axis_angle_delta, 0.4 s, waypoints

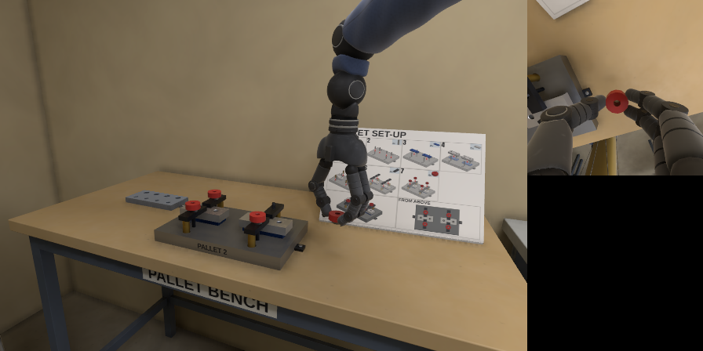R 499 -638 976, 0 0 -100, -64 -77 0, 29, tips 0 -25 176, 15 26 178, -15 26 178. Base. Camera -187 -543 1239, 96 10 -26, 10 -99 1

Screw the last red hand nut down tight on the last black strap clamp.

position: 5.5 7.8 1.8; rotation: 0.00 -0.01 1.00 28.2; gripper: 1.4; thumb: 0.0 0.9 -0.2; index: 0.0 -0.8 -0.2; middle: 0.0 -0.7 -0.2
base: 0.0 0.0 0.0
